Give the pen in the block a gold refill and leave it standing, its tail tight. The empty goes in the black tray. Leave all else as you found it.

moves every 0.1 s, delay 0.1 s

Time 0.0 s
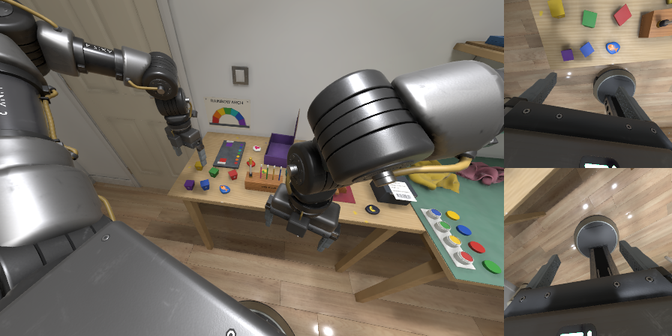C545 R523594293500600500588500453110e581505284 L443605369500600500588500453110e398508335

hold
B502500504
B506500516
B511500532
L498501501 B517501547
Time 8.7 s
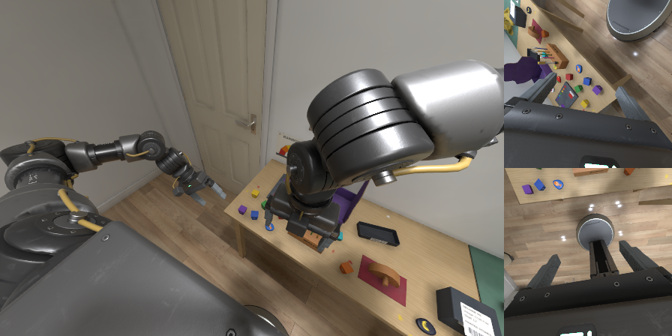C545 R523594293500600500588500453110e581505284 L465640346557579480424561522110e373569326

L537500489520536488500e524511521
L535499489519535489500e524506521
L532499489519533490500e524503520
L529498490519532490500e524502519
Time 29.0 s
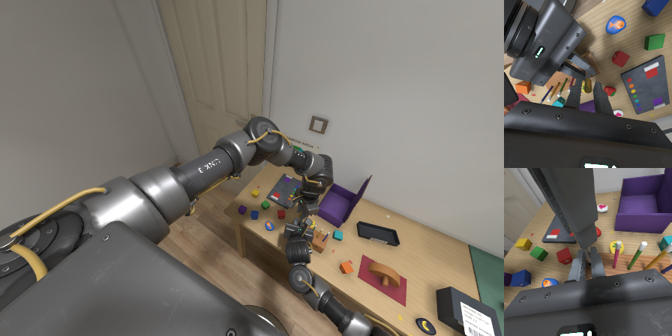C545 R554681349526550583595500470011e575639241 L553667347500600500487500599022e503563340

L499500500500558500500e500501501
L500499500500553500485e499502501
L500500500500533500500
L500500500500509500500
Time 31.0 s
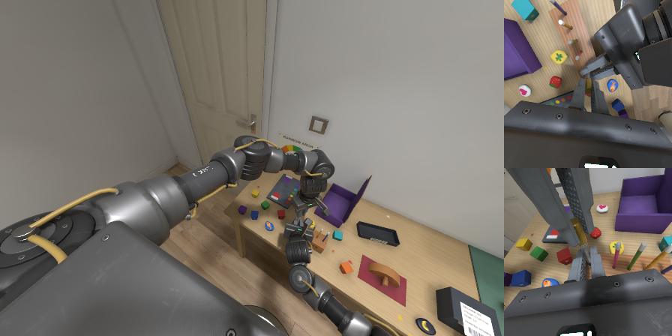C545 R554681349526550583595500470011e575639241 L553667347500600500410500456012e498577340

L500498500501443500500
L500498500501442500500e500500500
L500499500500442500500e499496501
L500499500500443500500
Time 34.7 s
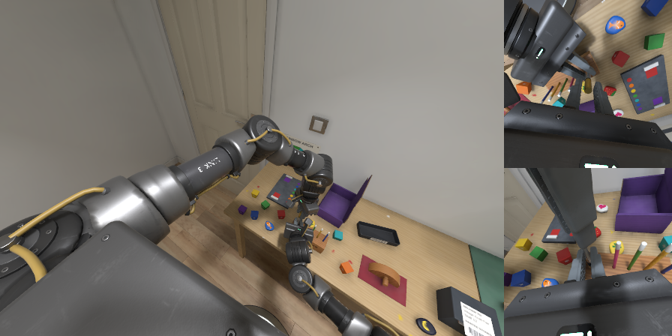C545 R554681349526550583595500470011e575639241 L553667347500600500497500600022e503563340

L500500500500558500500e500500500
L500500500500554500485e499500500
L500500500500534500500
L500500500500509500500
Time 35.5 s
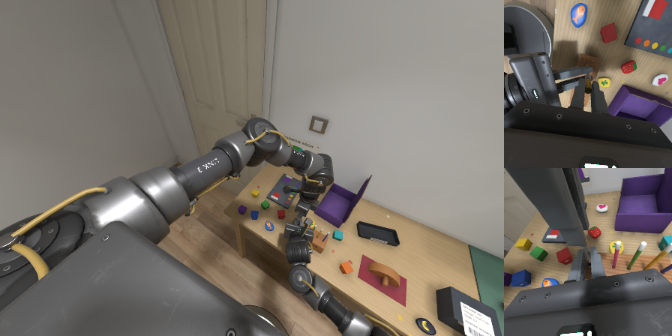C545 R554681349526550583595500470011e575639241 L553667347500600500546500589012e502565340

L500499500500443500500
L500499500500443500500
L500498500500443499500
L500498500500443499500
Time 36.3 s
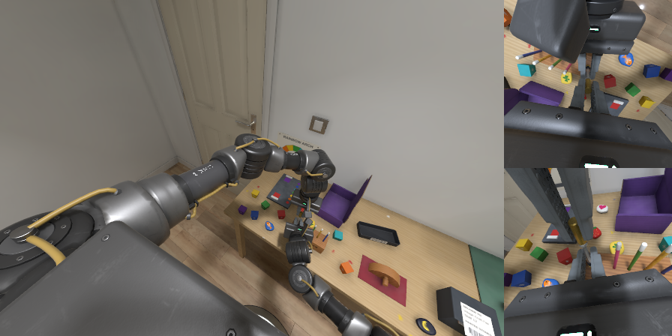C545 R554681349526550583595500470011e575639241 L553667347500600500404500528012e498576340

L500499500500442499500e499499502
L500498500500443500500e499500500
L500499500500443500500e501498500
L500499500500442500500
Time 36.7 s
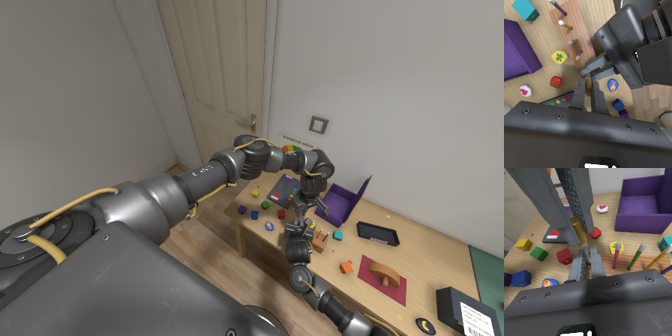C545 R554681349526550583595500470011e575639241 L553667347500600500414500448012e498576340

L500499500500442500500e499500501
L500499500500442500500e500497501
L500498500500443500500e501495501
L500498500500443500500
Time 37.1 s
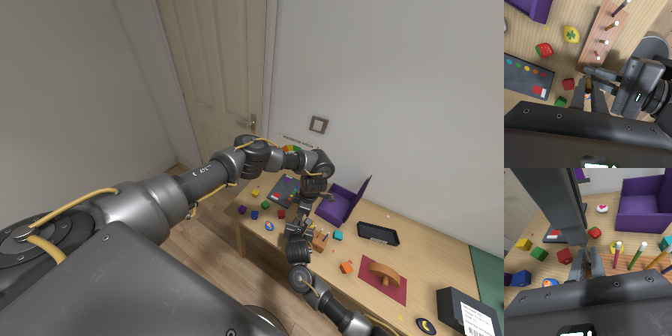C545 R554681349526550583595500470011e575639241 L553666347500600500471500404012e497576341

L500499500500443500500e500500500
L499501500500442500500e501497501
L500500500500442500500
L500500499500446500500
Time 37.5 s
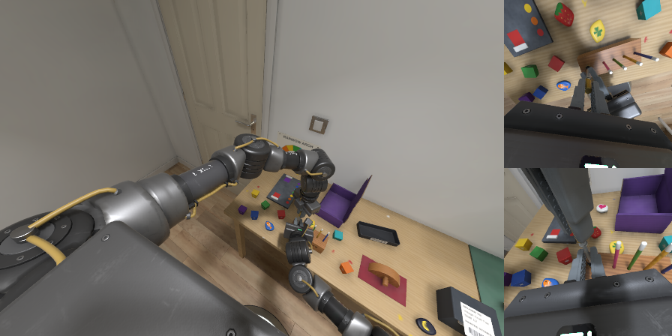C545 R554681349526550583595500470011e575639241 L553666347500600500551500414012e498575341

L500500500500465500500e500503499
hold
L500499500500498500500
hold
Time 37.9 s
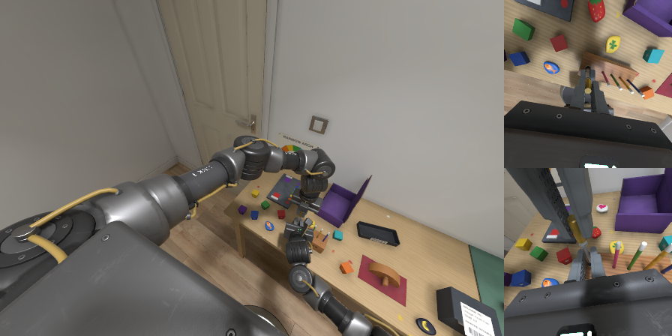C545 R554681349526550583595500470011e575639241 L553666347500600500587500450012e498577340

hold
L500496500
L500490500
L499481500
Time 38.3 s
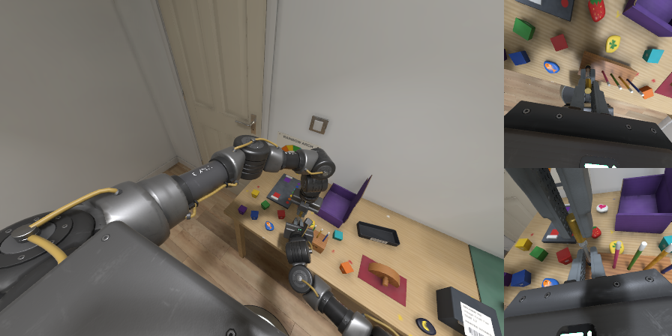C545 R554681349526550583595500470011e575639241 L553665347500600500587500450012e497577341

R500500500500500500511 L497475501e495478509
L490474505e491473513
L479479510e482472517
L467487515e470477521
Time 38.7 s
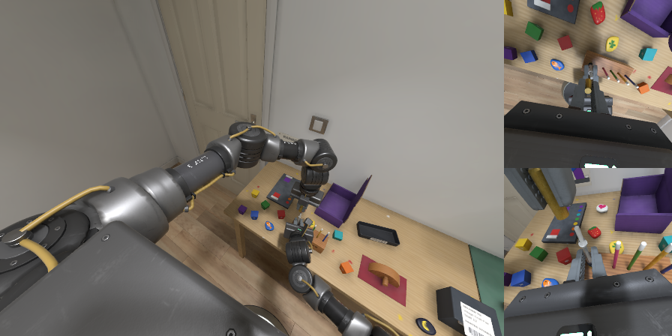C545 R554681349526550583595500470022e575639241 L549655349500600501587500450012e492566346

L458493519e461486522
R499496500502500499500 L453497521e454494521
R500491500504500498500 L451497522e453496519
R500484500508500497500 L451498521e453496516
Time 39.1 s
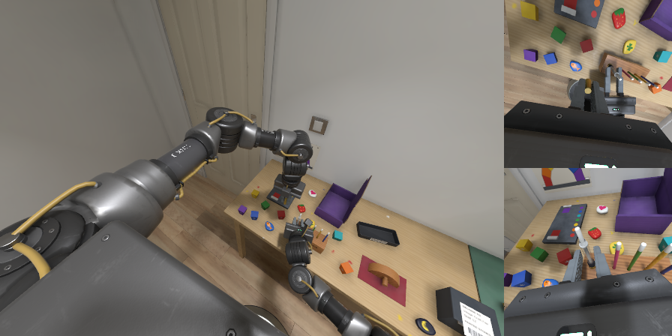C545 R554680349527548583595500470022e575639241 L533653356500600500587500450012e480563353

R501477500511500497500 L452497521
R500474499512500496500 L456497520
R500475499512500496500 L459497519
R499480499510500497500 L469498514
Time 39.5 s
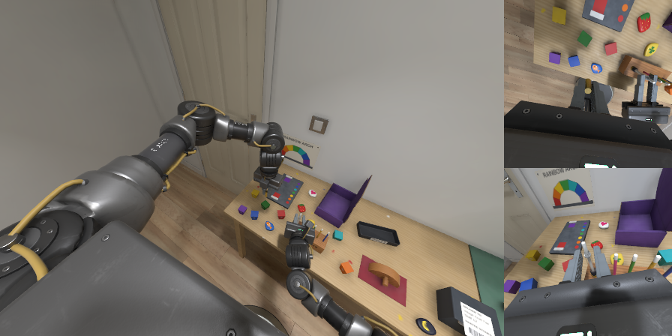C545 R554671349528534590595500470022e576639240 L514651365500600500587500450012e460561359

R500487500507500498500 L480499509
R501494500 L491500504
R501498500
hold
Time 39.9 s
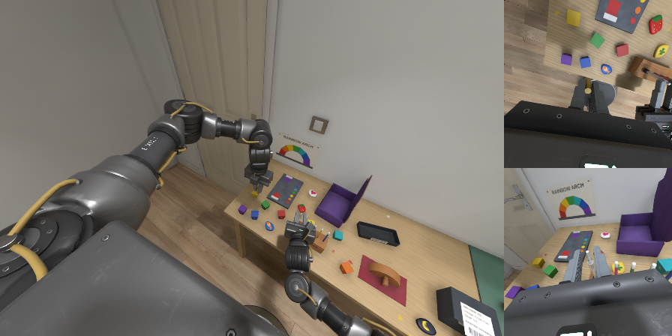C545 R554666349529526592595500470022e576640240 L506651368500600500587500450012e451560360

R500500500500501500484
hold
R499500500500500500500
hold
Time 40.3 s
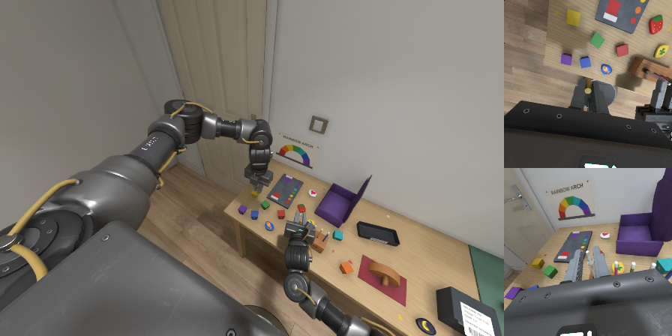C545 R554666349530526592595500469012e575640240 L506651368500600500587500450012e451560360

hold
hold
hold
hold
R500493500
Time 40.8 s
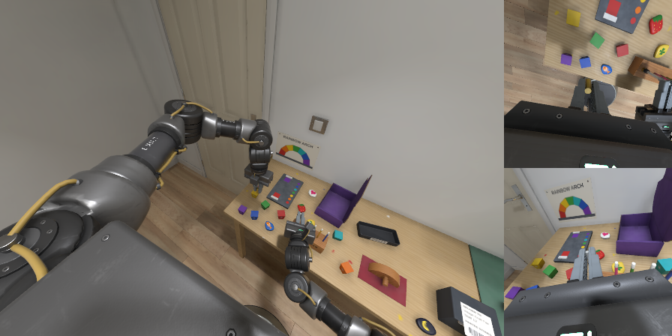C545 R554666349529526592595500470005e575640240 L506651368500600500587500450012e451560360

R500485500
R501473500e509496505 L500499500
R500463500e510494508
R500456500e507494510
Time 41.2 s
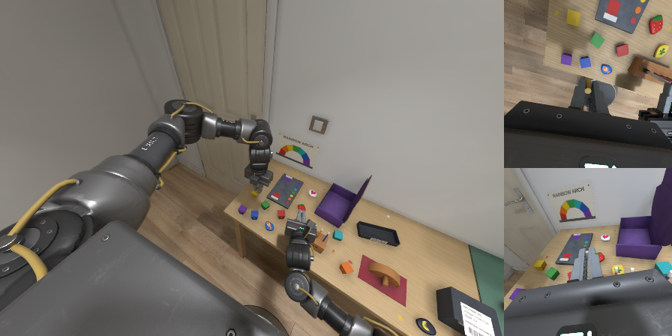C545 R554660349529526592595500470005e577639241 L506651368500600500587500450012e451560360

R500454500e504494511
R502454499500500499500
R506457499499499498500e502497507
R517465496496496496500e510498498
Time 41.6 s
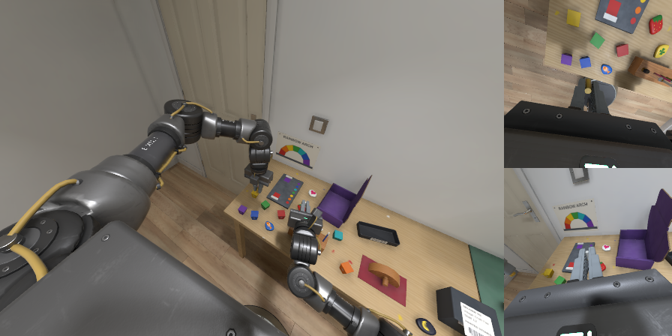C545 R554641349529526592595499470005e579636245 L506651368500600500587500450012e451560360

R528474493493494493500e527495495
R538481490491492490500e548488492
R543486490490490489500e561481488
R540490490491491490500e561478484
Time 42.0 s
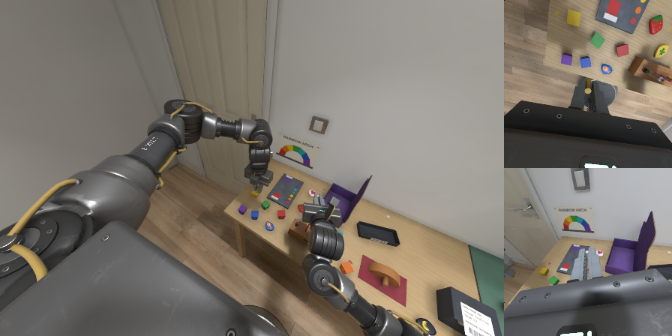C545 R565629346525532591597488478005e590634244 L506651368500600500587500450012e451560360

R534492491492492492500e553478481
R530491492492493493500
R526492492493493493500
R523494493494494494500
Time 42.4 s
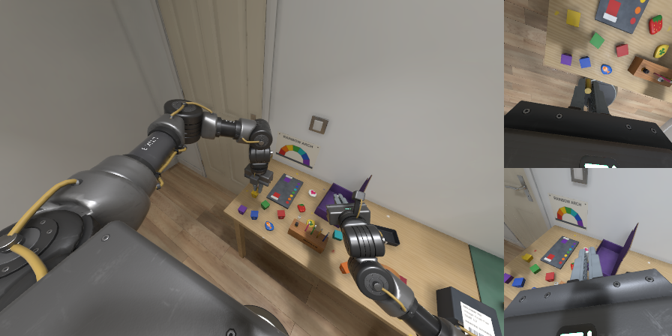C545 R581625342518542589596472493005e616624234 L506651368500600500587500450012e451560360

R522496493494494494500e520488488
R523496493493494494500e523481497
R526496493493494493500e528470504
R529496492491493493500e530464507
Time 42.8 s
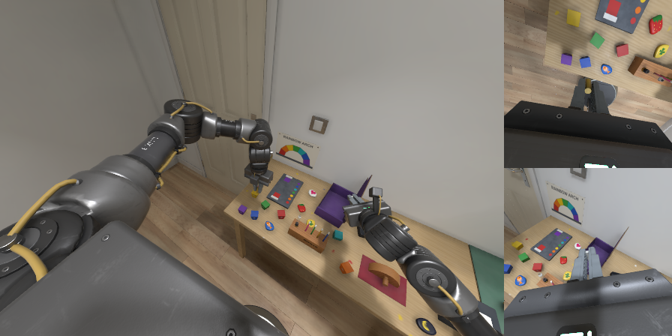C545 R591622339515547587593463504005e625616231 L506651368500600500587500450012e451560360

R532499492490492492500e525467505
R532509494488491490500e517478502
R531520497488490488500
R526531501488490488500
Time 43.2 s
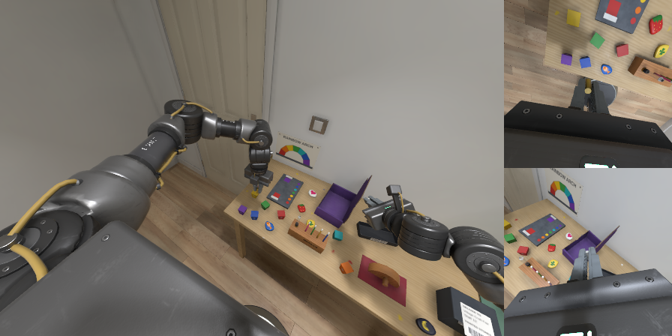C545 R603623337513556582587454518005e633607232 L506651368500600500587500450012e451560360

R523540504488489488500
R521544506488489488500
R521544506488490488500
R520543505489490488500
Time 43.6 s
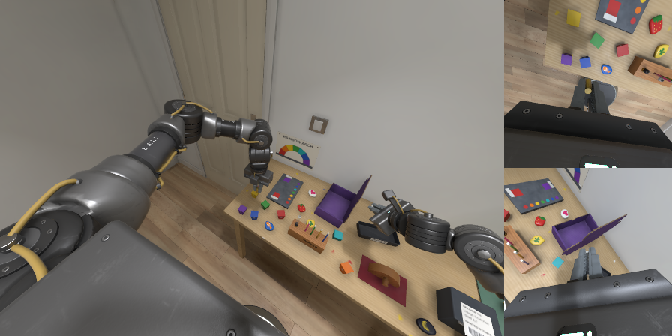C545 R613638338511567573574445539005e634605231 L506651368500600500587500450012e451560360

R520543505489490488500
R521543505489490488500
R522543505488490488500
R521542505488490488500
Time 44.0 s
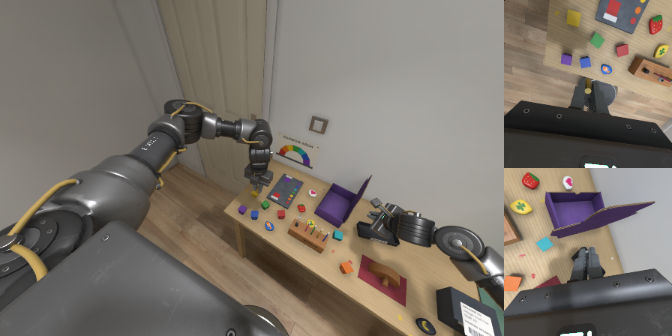C545 R622656341514576563557442558005e632605235 L506651368500600500587500450012e451560360

R521541505488490488500
R521542505489490488500
R521541505489490489500
R521540504489490489500
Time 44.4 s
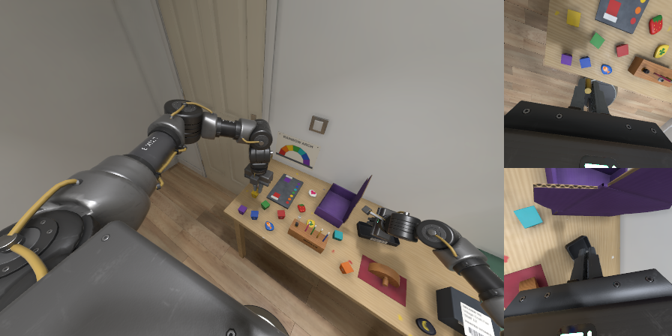C545 R631674343519584552537445575005e628605244 L506651368500600500587500450012e451560360

R519535504490491490500
R514526503493494492500
R508515502495496495500
R503506500498498497500
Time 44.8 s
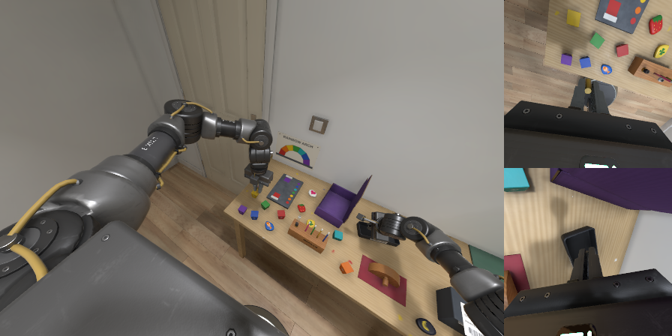C545 R639689344524587543520453586005e621604255 L506651368500600500587500450012e451560360

hold
R500501499
R500500500
hold
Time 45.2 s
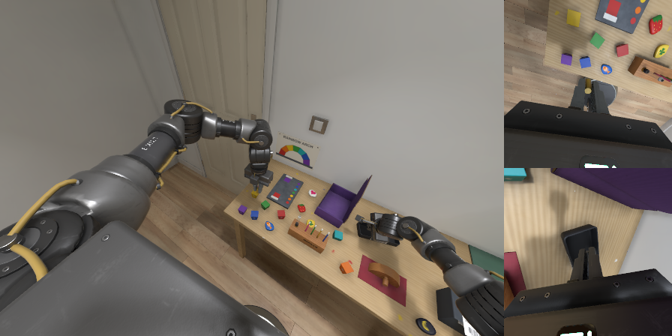C545 R640690345526587541517454587005e619604257 L506651368500600500587500450012e451560360

hold
R500504501
R501509501500501500500
R502515502
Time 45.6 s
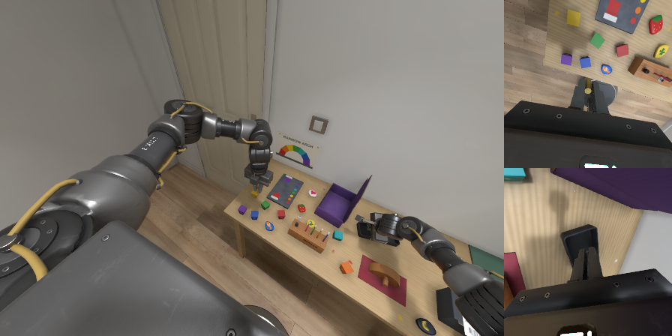C545 R640691345526587541517454587005e619605258 L506651368500600500587500450012e451560360

R503520503500501500500
R502520503500501500500
R501516501
R501511500
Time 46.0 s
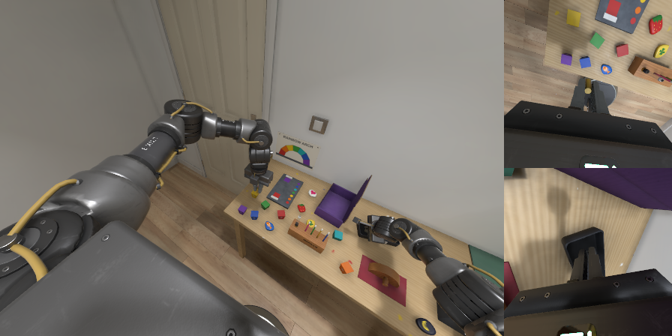C545 R641699346526587541518454587005e611607263 L506651368500600500587500450012e451560360

R501506500500501500512
R500502500
hold
R500500499
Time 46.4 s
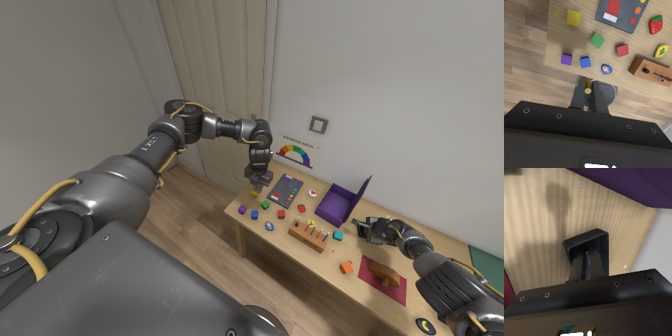C545 R641702346526587541519454587017e606607267 L506651368500600500587500450012e451560360

hold
hold
hold
R500492500
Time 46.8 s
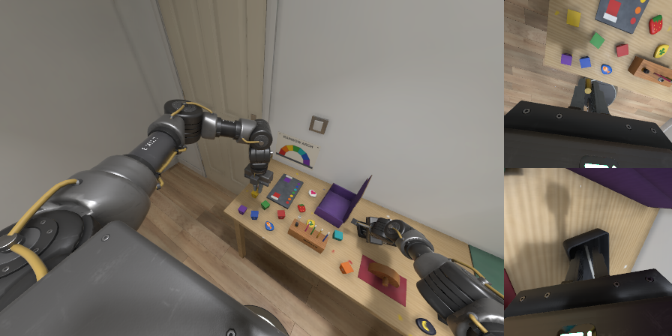C545 R641702346526587541519454587017e607607266 L506651368500600500587500450012e451560360

R498483500
R494474497501503502500
R487468492503506504500
R479468487505510507500e530499467
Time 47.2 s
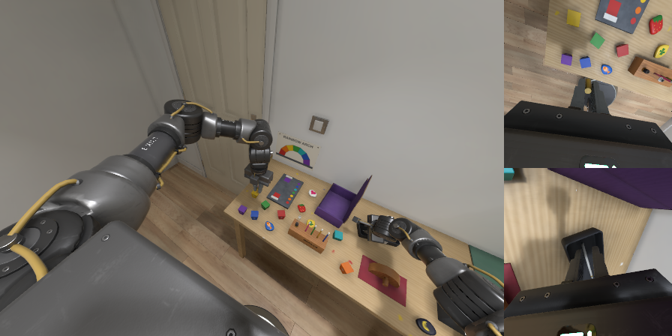C545 R639694345526588541523453586017e618606257 L506651368500600500587500450012e451560360

R471471483506513509500
R467474482506515510500
R466475482506515511500
R466476482506515511500
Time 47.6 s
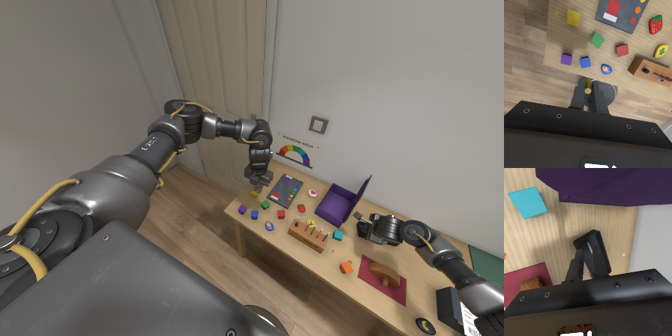C545 R629683339524587543540451577017e624608247 L506651368500600500587500450012e451560360

R467477482506516511500
R468479485507516511500
R472481489507516511500
R476485494506516511500
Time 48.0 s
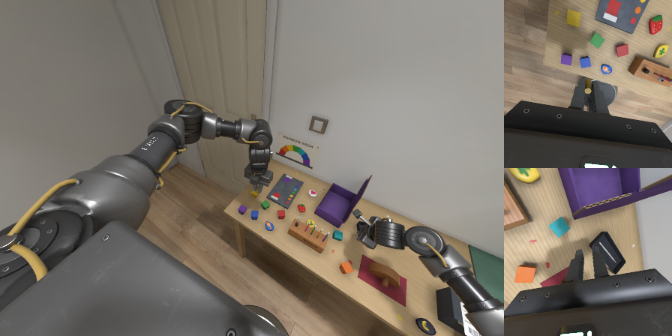C545 R614672332520586547566452558017e624615238 L506651368500600500587500450012e451560360

R480488498506516511500
R482491501506515511500
R483491502507515510500
R484491502507515510500
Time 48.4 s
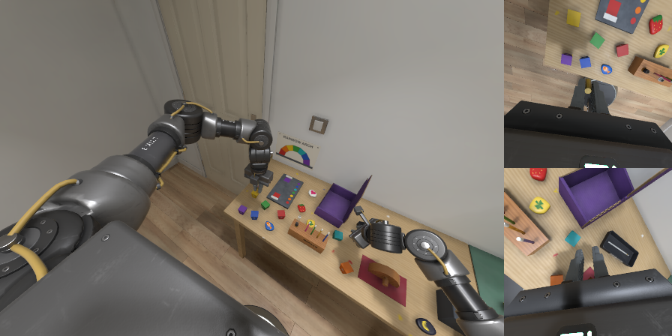C545 R607667331518585550582459540017e620618237 L506651368500600500587500450012e451560360

R484491501506515510500
R484490502506516511500
R483491502507516511500
R481492502507515510500
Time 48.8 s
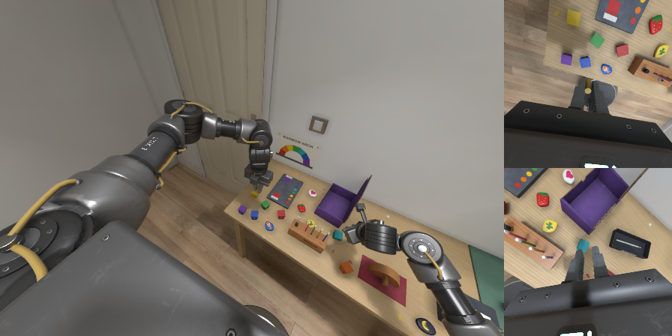C545 R600664331517582554594470516017e614624236 L506651368500600500587500450012e451560360

R478495502506515510500
R472500502506515510500
R467504503507515510500e490508496
R463507503507515510500e497502499
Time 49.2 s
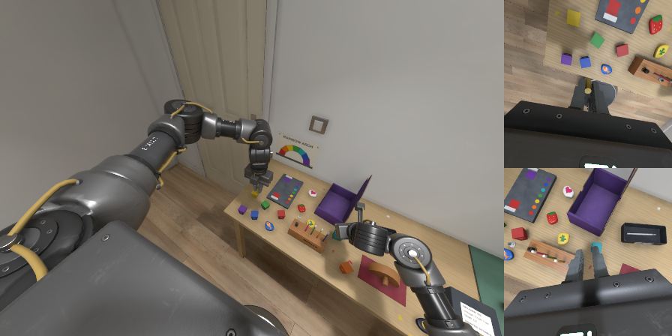C545 R591661332518580558598484492017e606629235 L506651368500600500587500450012e451560360

R465507503506514509500e502497504 L500500500
R473506502505510507500e503495506
R482505501503507505500
R492502500
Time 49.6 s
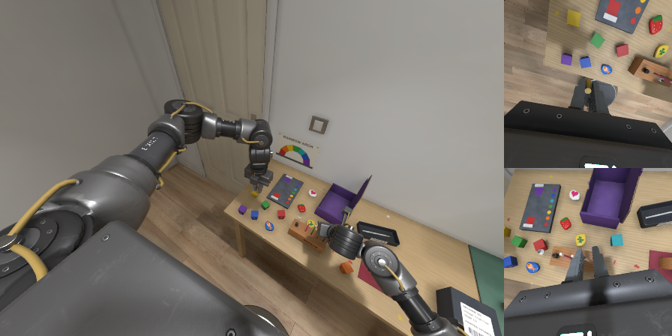C545 R577664334519577561596498472017e606629236 L506651368500600500587500450012e451560360

hold
hold
hold
R500503500
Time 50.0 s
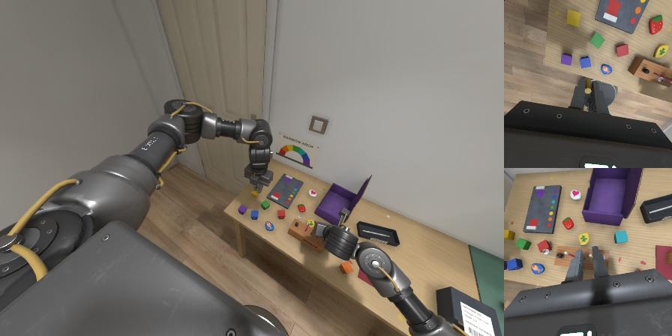C545 R574665334520577561595500469017e606629237 L506651368500600500587500450012e451560360

R500506501
R501510501
R502513501
R501515501501500500500
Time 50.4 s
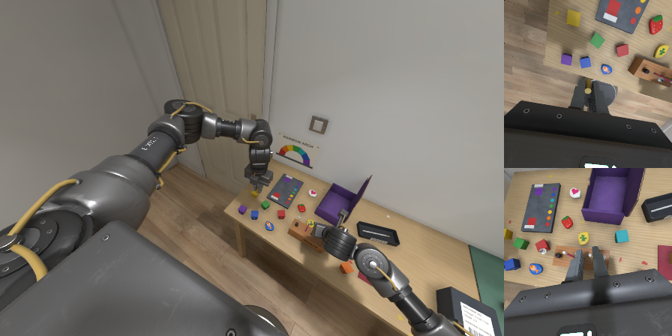C545 R575668334519577561595500470017e607628238 L506651368500600500587500450012e451560360

R501515501
R501511501
R500507501
R500503500
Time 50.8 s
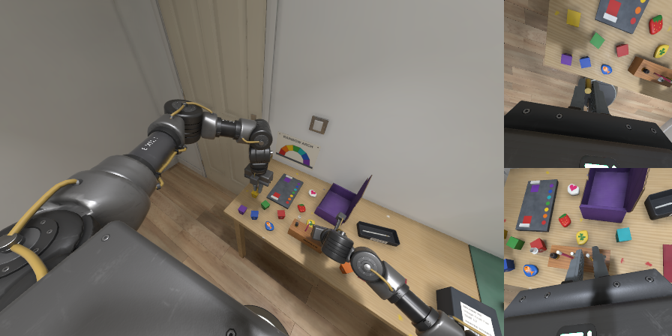C545 R575673335520576561595500470017e610625239 L506651368500600500587500450012e451560360

hold
hold
R500500500500500500489
hold
hold
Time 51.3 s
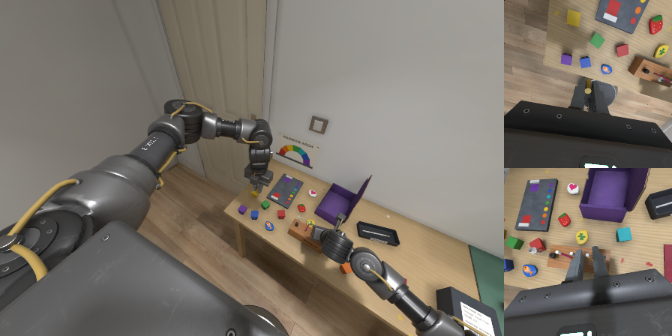C545 R575674335520576561595500469017e610625239 L506651368500600500587500450012e451560360

hold
hold
hold
R499495499
R499488500
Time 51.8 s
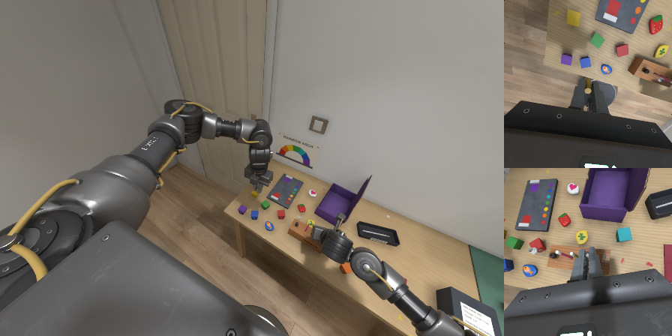C545 R575674335520576561595500470005e610625239 L506651368500600500587500450012e451560360

R500478500
R499470500
R499461500
R499455501
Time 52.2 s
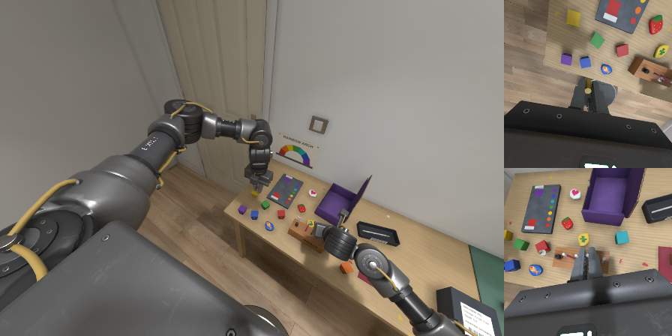C545 R575666335519576562595500470005e607628237 L506651368500600500587500450012e451560360

R500450501
R499449501
R494456503e430506523
R486465508e457495527
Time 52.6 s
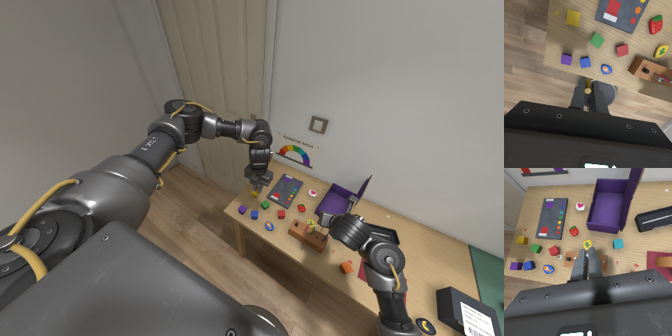C545 R575646335519577562595501470005e578639239 L506651368500600500587500450012e451560360

R477479517e488489526
R469492522e507486526
R465500524e514485525
R464502523e512484524
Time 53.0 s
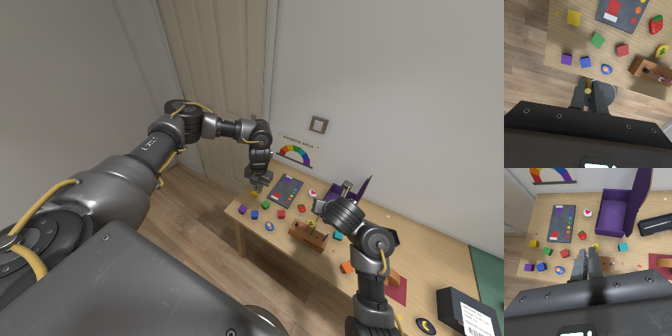C545 R564637342520576561595500469005e571634252 L506651368500600500587500450012e451560360

R472502517
R481502511
R490501505
hold
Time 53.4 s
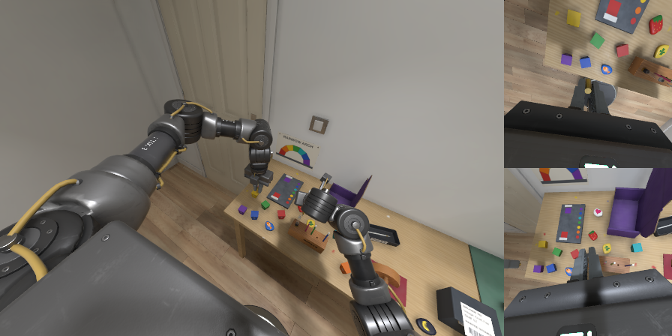C545 R555637348520576561595500469005e574630257 L506651368500600500587500450012e451560360

hold
hold
hold
R500500500
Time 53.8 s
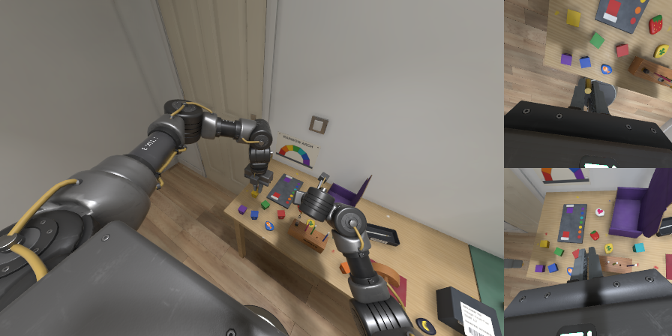C545 R554637348520576562595500470005e573630258 L506651368500600500587500450012e451560360

R501500501
R501500502
R501502502
R500504501
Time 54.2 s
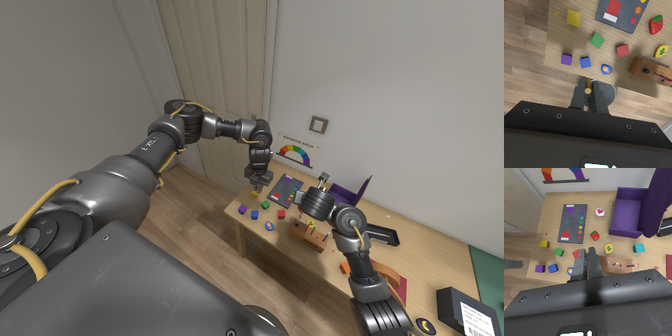C545 R554637349520576561595500470005e574630258 L506651368500600500587500450012e451560360

R500505500
R500505500
R500505500
R500506500
